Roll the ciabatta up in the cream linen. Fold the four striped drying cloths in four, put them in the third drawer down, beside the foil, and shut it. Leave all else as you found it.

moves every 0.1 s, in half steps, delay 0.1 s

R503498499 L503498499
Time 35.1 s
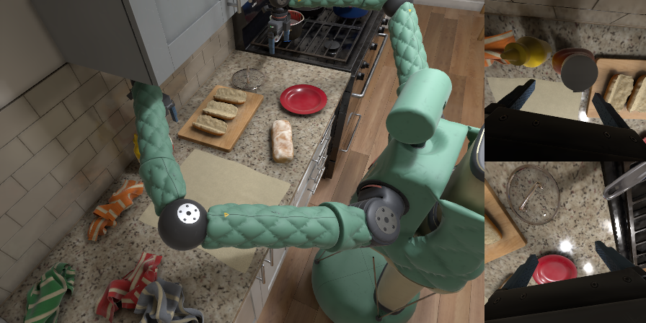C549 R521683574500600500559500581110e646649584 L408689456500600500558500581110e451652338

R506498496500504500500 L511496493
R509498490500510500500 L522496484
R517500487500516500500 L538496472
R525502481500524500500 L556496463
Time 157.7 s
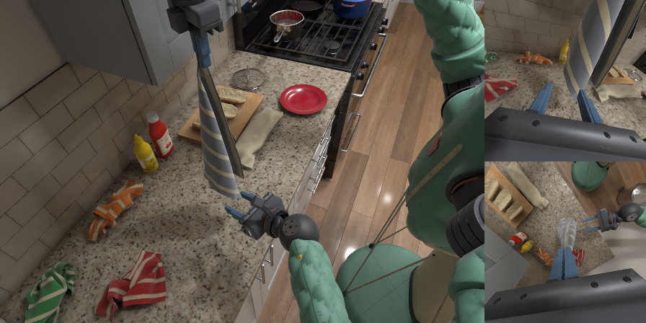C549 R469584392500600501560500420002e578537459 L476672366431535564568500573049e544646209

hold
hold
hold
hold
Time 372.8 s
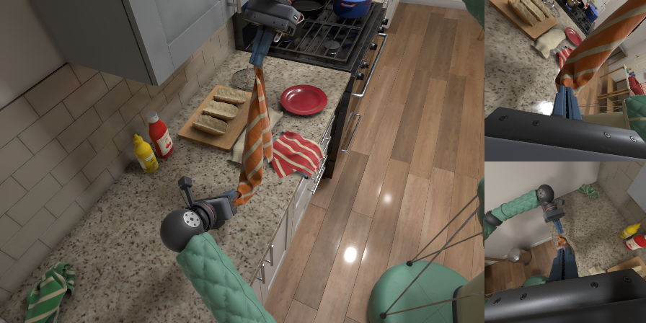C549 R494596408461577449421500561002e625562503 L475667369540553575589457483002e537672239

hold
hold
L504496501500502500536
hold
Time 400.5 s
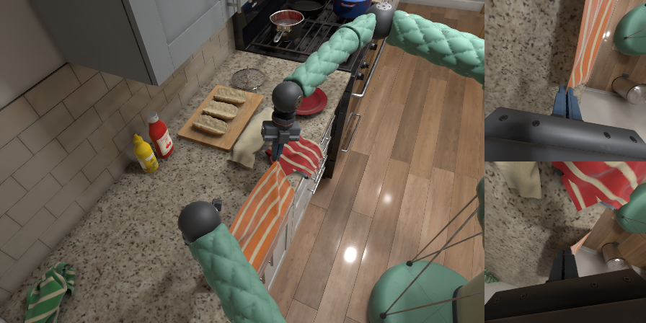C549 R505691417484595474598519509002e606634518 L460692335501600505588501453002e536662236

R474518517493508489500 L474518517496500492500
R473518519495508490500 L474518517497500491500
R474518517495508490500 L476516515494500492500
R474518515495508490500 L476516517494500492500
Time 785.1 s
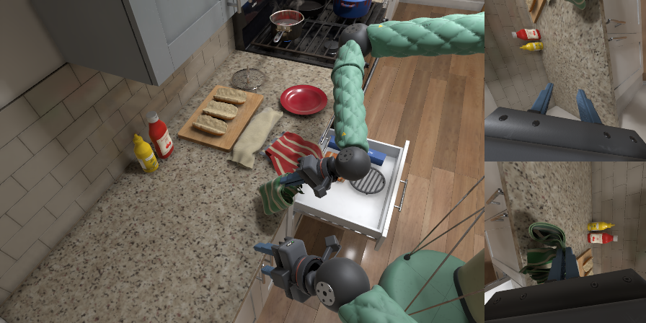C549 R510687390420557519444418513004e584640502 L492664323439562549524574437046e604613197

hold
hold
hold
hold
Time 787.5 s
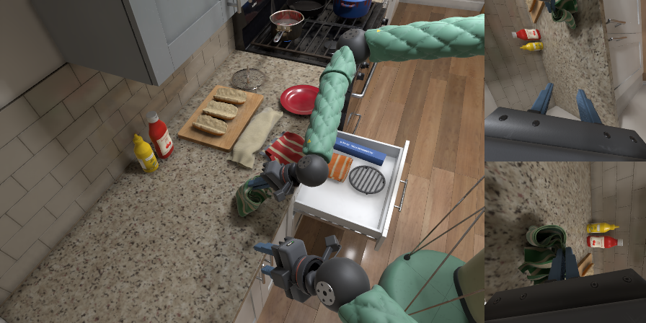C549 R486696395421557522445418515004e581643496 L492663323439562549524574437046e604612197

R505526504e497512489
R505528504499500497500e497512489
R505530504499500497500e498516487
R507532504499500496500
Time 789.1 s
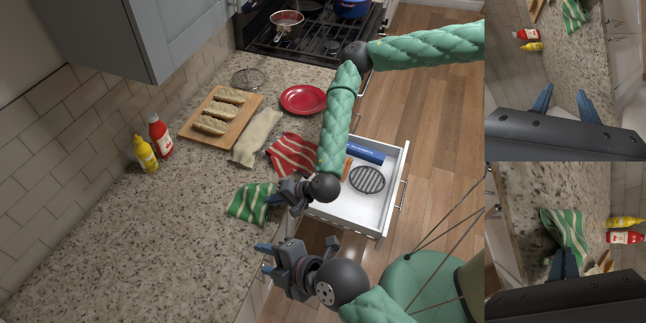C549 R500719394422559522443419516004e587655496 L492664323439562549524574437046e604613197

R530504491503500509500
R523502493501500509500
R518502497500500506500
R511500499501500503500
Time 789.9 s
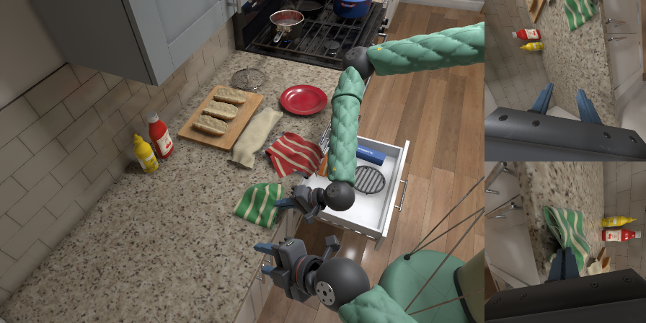C549 R506721392418553523449415515004e588658495 L492664323439562549524574437046e604613197

R506498502501500504500 L515518513506500502500
R509500499502500507500e494502487 L523534520510500501500
R509498497503500509500 L527546528514500502500
R507498498503500511500 L529552528516500503500
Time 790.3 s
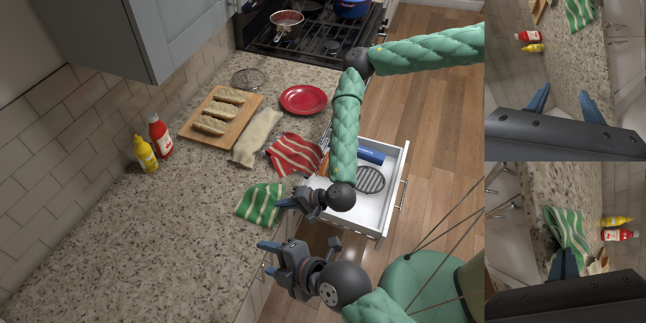C549 R507721392416550524452413514004e588658495 L495669326438558553523578441060e605618197

R509502499503500511500 L530554531518500504500
R511500497505500512500 L529556533518500502500
R511500497504500514500 L529556534518502502500
R509500497502498513500 L527556534518500504500
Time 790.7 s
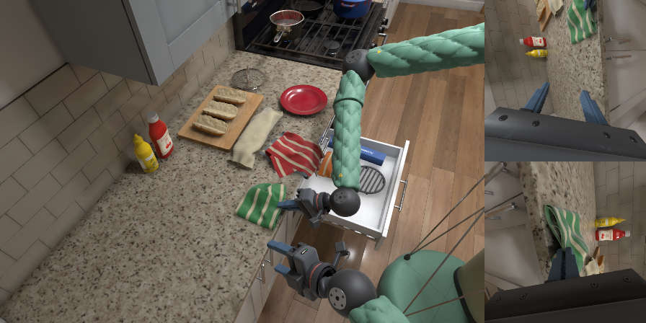C549 R508722391413542525460409511004e588661493 L501682332438550560522585452060e608632198

R509500497503498511500 L525556533518500504500
R511500497503500511500 L525556533518500504500
R511502497503500511500 L524554535518500504500
R512500495505500512500 L522552536517502505500
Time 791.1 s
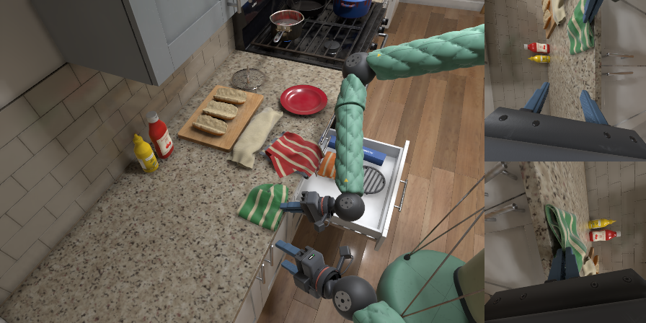C549 R510722390409533525468406509004e589663492 L506695339437540566520591464060e613650201

R511500497504500514500 L519554538518502508500
R511500497504500514500 L519554538520502511500
R509500497504500514500e493508481 L519554538520502511500
R511500497503500516500e494510479 L518554535518504510500
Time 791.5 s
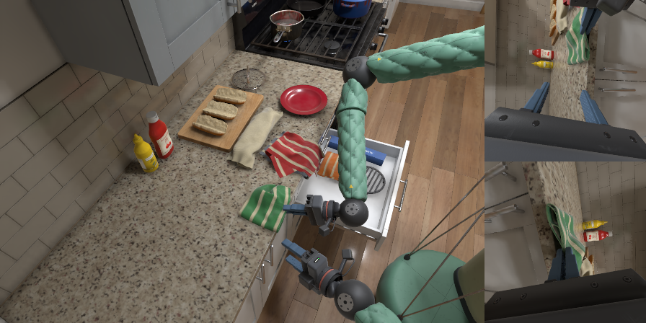C549 R512723389406523526477403506004e588665490 L510707347436526572514596477060e623674209

R512502495504500514500e496512480 L518554535518504510500
R512502495502500513500e497512482 L518550535518502510500
R511502497503500511500 L518548535518500510500
R509502499503500509500 L510534526514500509500
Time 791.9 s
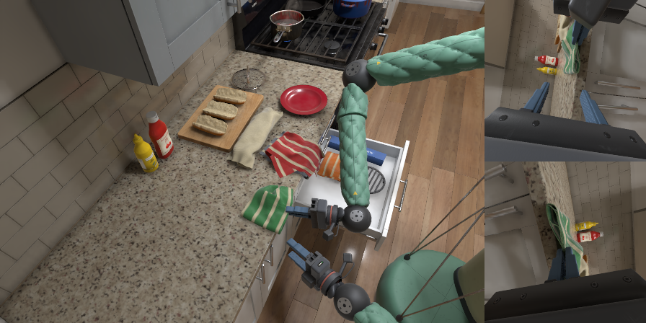C549 R514724388404513526488401504004e588667487 L514719354437512577507599490060e634695222

R506500500502500507500 L509524518509502505500
L504510508
L503502505502500501500
hold
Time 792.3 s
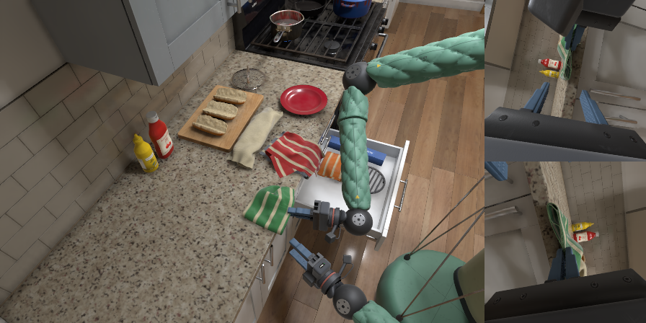C549 R515724387404509526491400502004e588668486 L515724357437505578503600496060e638700226

R502496501
hold
hold
R504498501 L502498507
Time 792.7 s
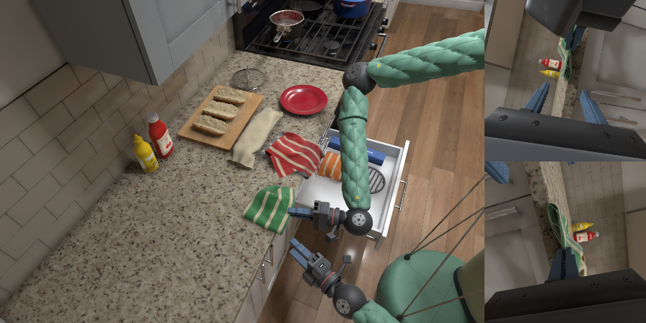C549 R515724387404509526491400502004e588668486 L515724357437505577503600496060e638701226

L500500515500498500500
R506498500 L496500524
R507496498 L493500529497496501500
R507498498 L490500530
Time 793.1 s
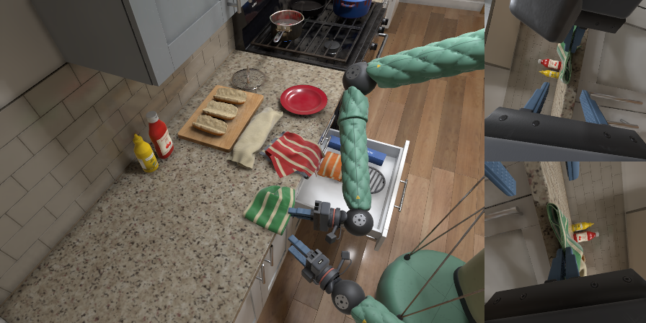C549 R516724387404509526491400502004e588668486 L513725362435505576503600496060e637704231

R506498500499498502500 L488502530500496500500
R507496498 L485498529
R507496498 L485498529
R506498500500498500500 L483496526
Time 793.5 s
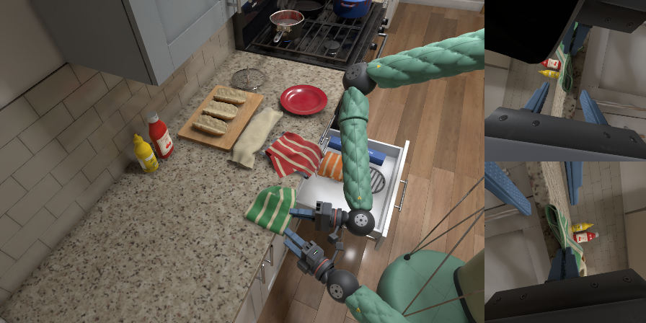C549 R517724386404509526492400503004e588668486 L510725367434505575503600496060e634707237

R506498500 L483498526
L486496519
L492494512
L498496508
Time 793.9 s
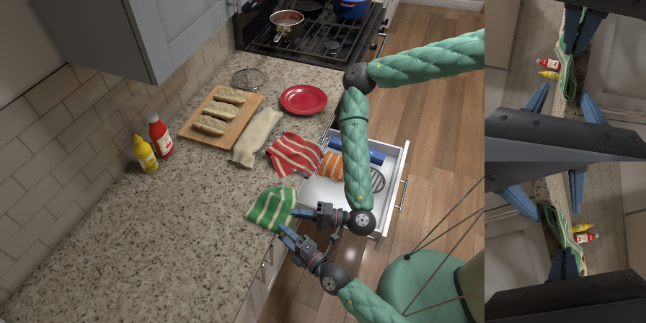C549 R517724386404509525491400502004e588668486 L506725371434505575503600496060e631707240

hold
hold
R502496501500498500500
hold
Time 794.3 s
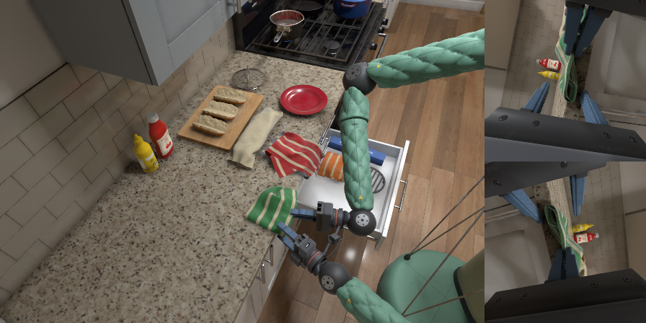C549 R517724386403509524491400502004e588668486 L506725372434505575503600496060e630707241

hold
R503498503 L502498501500500500491
hold
hold
L501496503500500500491
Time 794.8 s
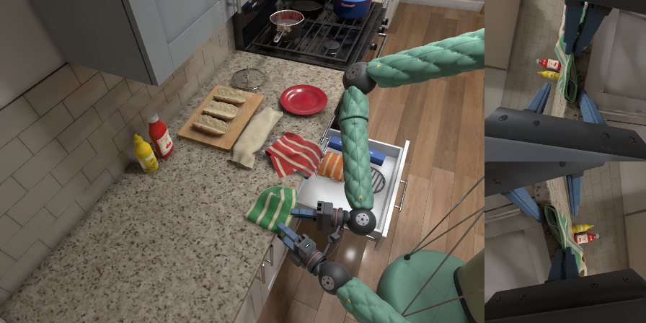C549 R517724386403509524491400502004e588668487 L506725372434505575503600496051e630707240

hold
L503496503499500502491
hold
L504498501498500499491
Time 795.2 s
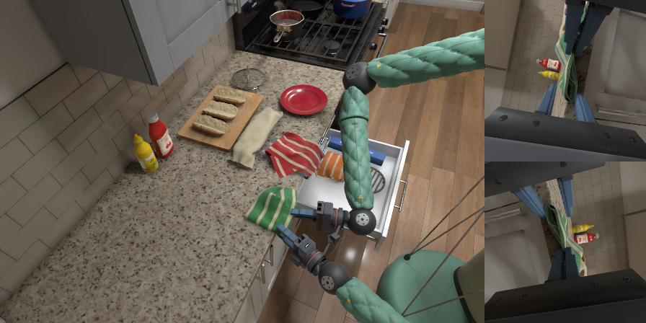C549 R517724386403509524491400502004e588668487 L506725372434505575503600496033e631708241

L502498501
L502496501500500500491
hold
L501496503500500500493
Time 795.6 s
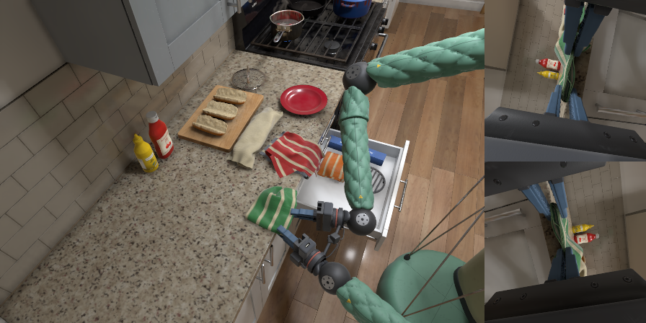C549 R517724386403509524491400502004e588668487 L506725372434505575503600496015e630707240

hold
L501498503500500500497
hold
hold
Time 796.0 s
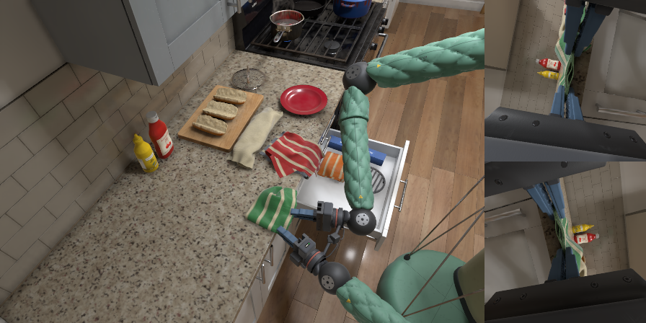C549 R517724386403509524491400502004e588668487 L506725372434506575503600496006e630707240

L504496501
L504496501500500500497
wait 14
R501488503499500497500 L501488503499500497500
R499478504496500494500 L499478504496500492500
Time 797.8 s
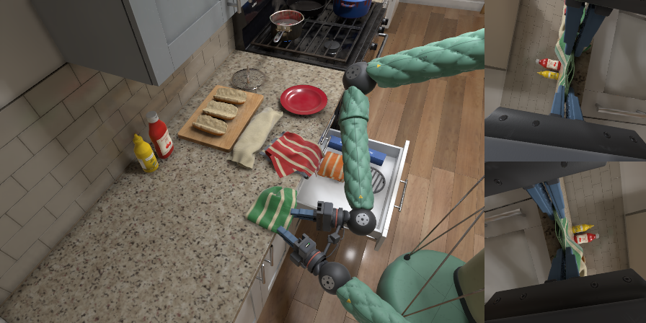C549 R517724386403509524491400502004e588668487 L506725372434506575504600496005e629706240

R496466505493500489500e494478513 L496466507494500487500
R494456506492500485500 L494460506490500484500
R491450508491500482500 L491454508489500482500
R488448511489500482500 L491452510490500480500
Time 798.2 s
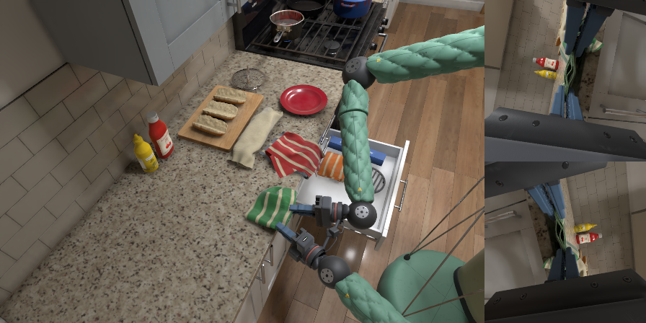C549 R516717387405520523482402507004e588662492 L505718373435516574513599490005e617694233

R487450513487500481500e496468524 L490452512490500480500
R488452511489500482500 L487454513488500479500
R485450514490500480500 L485452514488502479500
R482452515490500480500 L484454516489502482500e420410502
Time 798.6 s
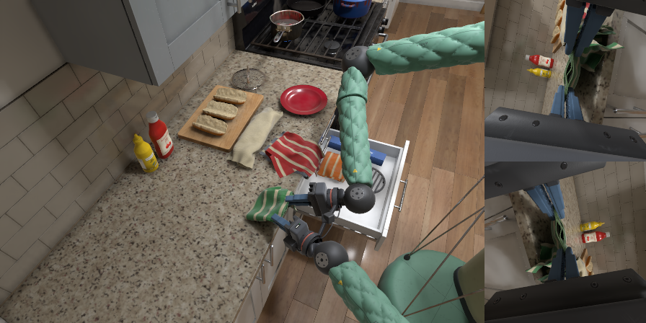C549 R512706389409535521468407515004e588655498 L501708375438531572528595483005e600675228

R479452519491500482500 L484454516489500482500e427420510
R479454519491500482500 L484456518489500482500
R477454518489500482500 L479456519489500482500
R477456520489500482500 L477458518489500482500
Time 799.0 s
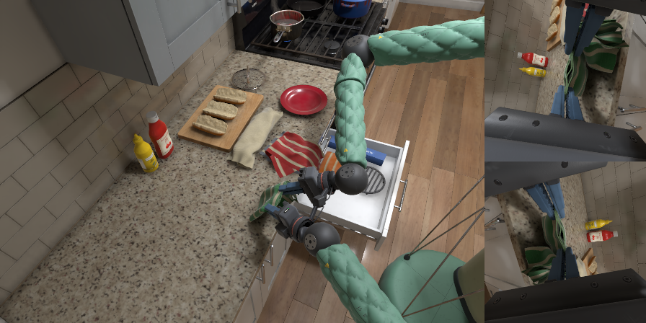C549 R507697393415549518455414522004e588648503 L497699378443545569540588476005e587659230

R475460519491500482500e497468516 L477458518490502480500
R474462517491500482500e494466513 L475462519490500480500
R471462518488500484500e495470509 L473464519491500482500
R473468519490500484500 L476468517490500484500
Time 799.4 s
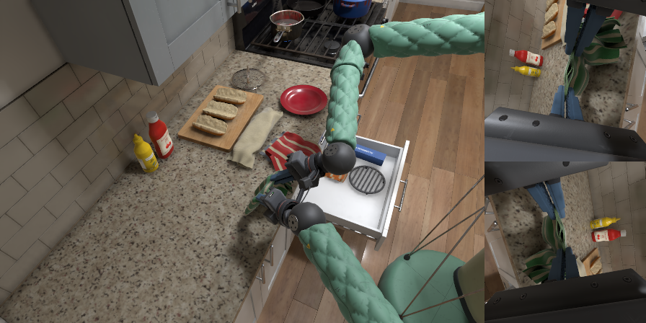C549 R501688396422561514444422528004e588641507 L491691382451557566552580469005e575644235

R479474514494500487500 L481476513492500487500
R487482508495500490500 L488482511495500490500
L494490504
R500494500
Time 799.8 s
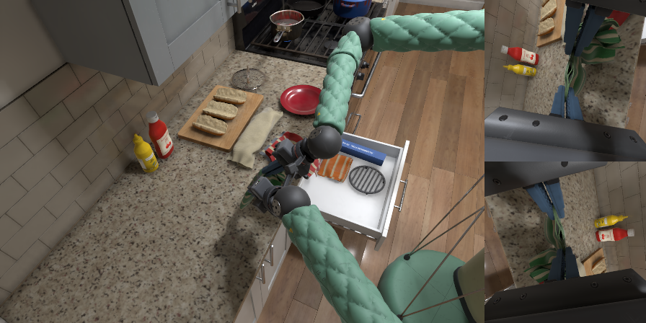C549 R496684399428568511437429532004e588638508 L486686385456564563558573466005e570637239

hold
hold
hold
L504498501
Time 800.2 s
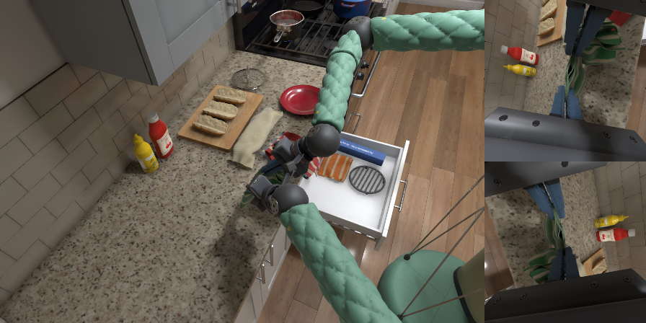C549 R496684399428568511437429532004e588638508 L486686385456564563558573466005e570637239

hold
hold
hold
hold
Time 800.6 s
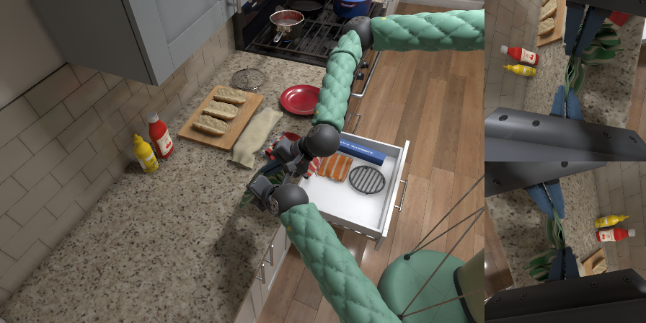C549 R496684399428568511437429532004e588638508 L486686385456564563558573466005e570638239

L503498499
hold
L504498499
hold
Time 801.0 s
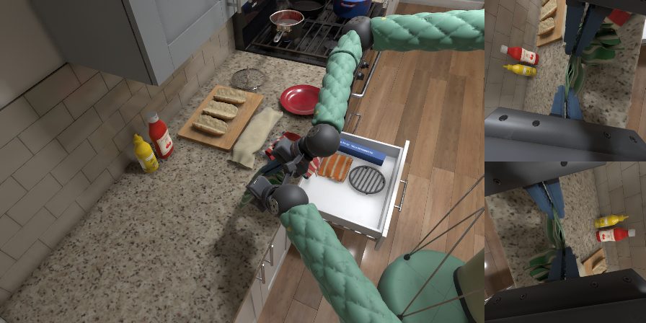C549 R496684399428568511437429532004e588638508 L486686384456564563558573466005e571638239

hold
hold
hold
hold
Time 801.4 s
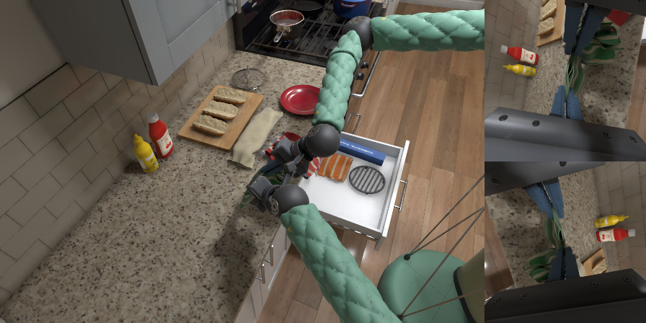C549 R496684399428568511437429532004e588638508 L486686384456564563558573466005e571638239

hold
hold
hold
hold
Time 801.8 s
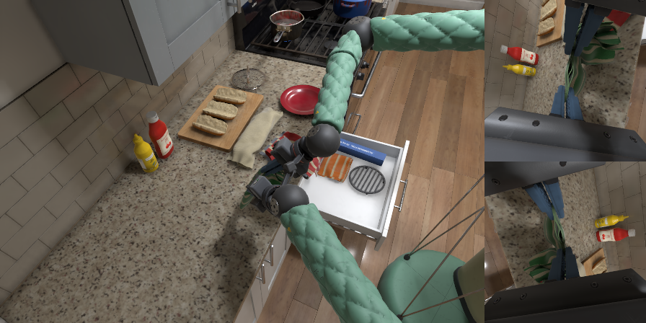C549 R496684399428568511437429532004e588638508 L486686384456564563558573466005e571638239

hold
hold
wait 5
R503502503 L503504503
R504510506501500503500 L504510508501500503500
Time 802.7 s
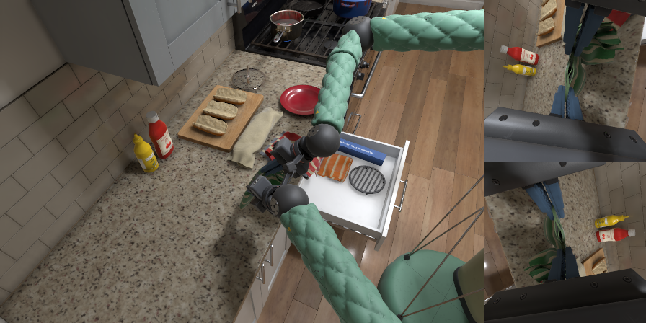C549 R496684399428568511437429532004e588638509 L486687384456564563558573466005e571638239

R505518510503500503500 L505518512
R505524512503500503500 L505524512503500505500
R503528509503500505500 L503526509503500505500
R503530505503500505500 L502528507503500505500
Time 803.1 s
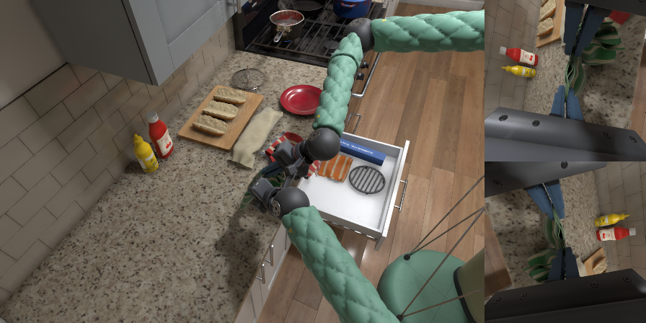C549 R497691402425565512440426530004e590641509 L487693387454561564556576467005e571643241

R501526503503500505500 L499526502503500505500
R501526498 L501526498
R499524491501500503500e491512482 L499524491501500503500
R494522486 L495522484
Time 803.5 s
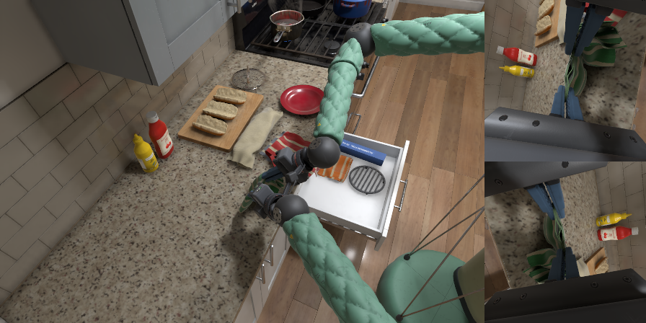C549 R496697401424564513442424529004e590644508 L486698386453560565554578468005e573647241

R490520478 L492522479
R490522474 L490522474
R488520473499500502500 L490520474502500501500
R488520471 L490520474
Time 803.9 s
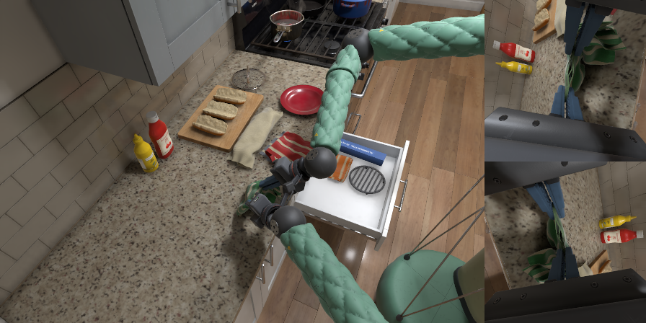C549 R493702396423563513442424529004e587647502 L483704381452559565553578468005e575648239

R490518474 L489518475
R491518476502500501500 L491516476
R491518476 L491518476
R493516477 L491518476
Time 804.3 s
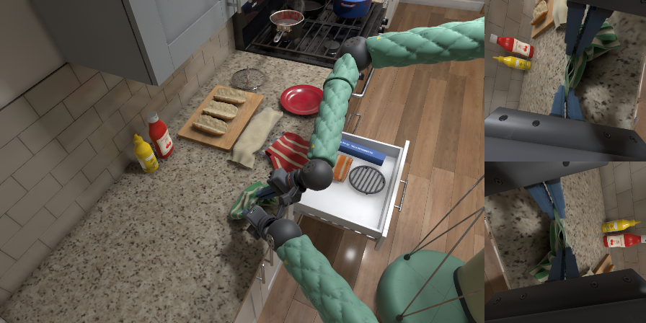C549 R490706390423563514443423529004e585651496 L480708375452558566553579469005e576648237

R491516474e484510465 L493518475e492488504
R491516474 L495516475e492486504
R491514474 L493514475
R494514473 L493516475
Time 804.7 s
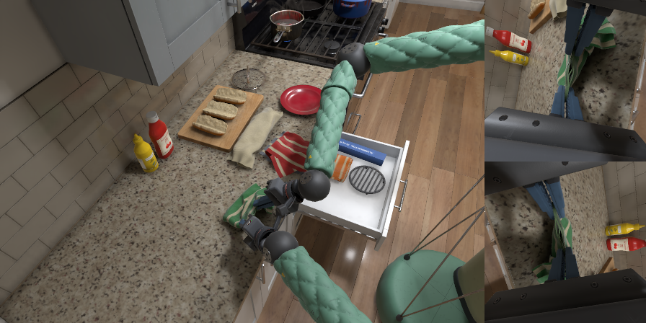C549 R488711383423563514443423529004e582652490 L477713369452558566553579469005e577646235

R495514475 L495514475499500502500
R496514473 L497512476
R498512474499500502500 L502514475499500502500
R500512473501500504500 L502512473501500503500
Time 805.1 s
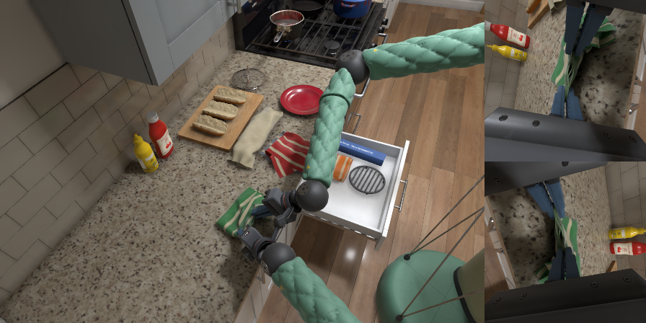C549 R486714378423562514443423529004e580655484 L476716363451558566552579469005e578645232

R505512472 L506510475501500503500
R507510473501500503500 L509510473501500503500
R509508471503500503500e488510465 L510510474501500503500
R510508474503500505500e488508465 L512510475501500503500
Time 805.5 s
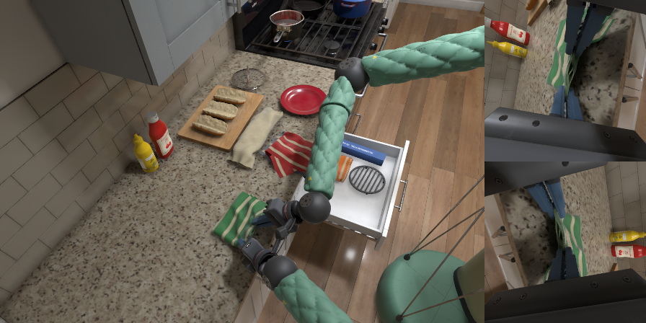C549 R487717371421560515445421527004e578658478 L476719356450556566550581470005e581645228

R509504480 L512506483501500503500
R506502487 L509502490
R504500495 L509500497
hold
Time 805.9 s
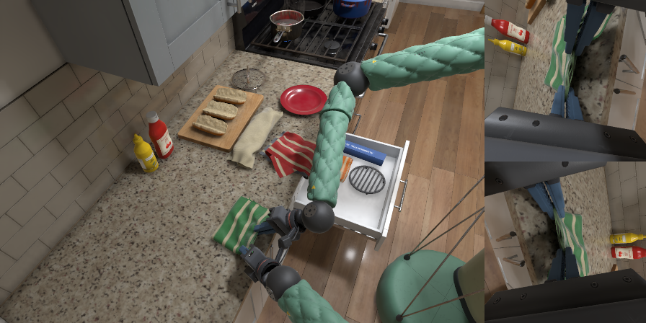C549 R488719368421559515446420527004e578659475 L478721353450555567549582470005e583646226

hold
L504496506
hold
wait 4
R503496505
